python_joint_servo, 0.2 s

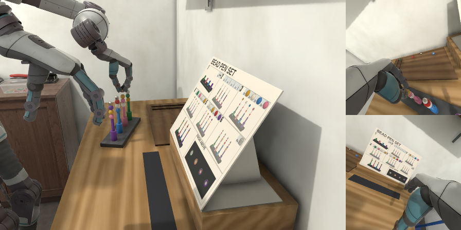R joints 67 85 -75 136 -136 60 -118, 489 -348 289, 0 0 -100, 100 0 0, 119, tips 21 -14 152, 30 130 154, 6 130 155. L joints 70 53 -91 132 31 -104 119, 493 205 192, 0 -1 -100, -75 -66 0, 1, tips 21 -46 153, 34 -67 154, 9 -68 154. Torso joints 565. Base. Camera 720 -845 482, -1 93 -37, 100 1 -1
right.servo_j([1.165, 1.492, -1.303, 2.373, -2.365, 1.054, -2.053])
right.gripper.move(0.119)
right.move_thumb(0.021, -0.014, 0.152)
right.move_index(0.030, 0.130, 0.154)
right.move_middle(0.006, 0.130, 0.155)
left.servo_j([1.229, 0.928, -1.582, 2.308, 0.540, -1.808, 2.082])
left.gripper.move(0.001)
left.move_thumb(0.021, -0.046, 0.153)
left.move_index(0.034, -0.067, 0.154)
left.move_middle(0.009, -0.068, 0.154)
torso.move(0.565)
base.move(0.000, 0.000, 0.000)

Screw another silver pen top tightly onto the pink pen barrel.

right.servo_j([1.165, 1.491, -1.304, 2.372, -2.365, 1.054, -2.053])
left.servo_j([1.230, 0.926, -1.583, 2.306, 0.543, -1.809, 2.078])
left.gripper.move(0.000)
left.move_thumb(0.019, -0.052, 0.151)
left.move_index(0.033, -0.064, 0.153)
left.move_middle(0.009, -0.065, 0.153)
